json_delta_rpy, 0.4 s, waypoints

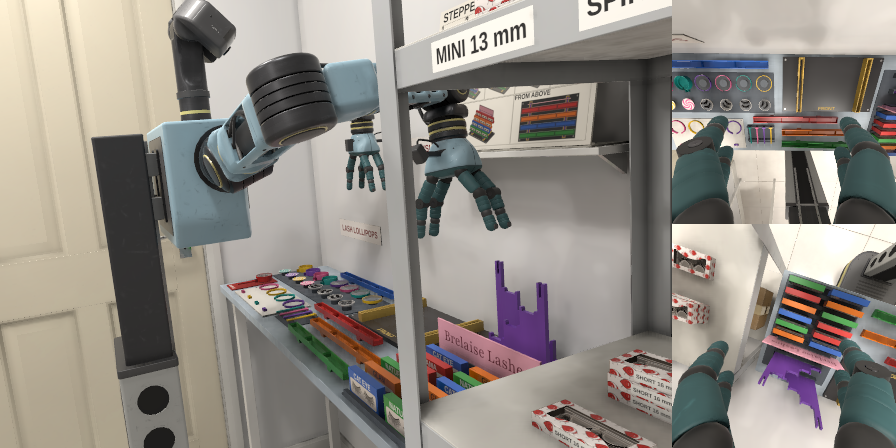R 359 -443 312, -3 -17 -99, -33 93 -15, 112, tips 19 -66 131, 19 66 131, -19 66 131, -19 -66 131. L 489 119 345, 0 0 -100, 0 -100 0, 112, tips 19 66 131, 19 -66 131, -19 -66 131, -19 66 131. Base. Camera -145 -1118 451, 39 91 -14, 91 -41 -9

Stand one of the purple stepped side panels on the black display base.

{"right": {"position": {"x": 2.6, "y": 17.1, "z": -94.5}, "rotation": {"roll": -0.5, "pitch": 11.5, "yaw": 34.0}, "thumb": {"thumb_x": 0.0, "thumb_y": 0.1, "thumb_z": 0.0}, "index": {"index_x": 0.0, "index_y": -0.1, "index_z": 0.1}, "middle": {"middle_x": 0.0, "middle_y": -0.1, "middle_z": 0.0}, "ring": {"ring_x": 0.0, "ring_y": 0.1, "ring_z": 0.1}}, "left": {"position": {"x": 0.2, "y": 0.2, "z": 0.3}}, "base": {"forward": 0.1, "left": 0.0, "turn_left": 0.0}}
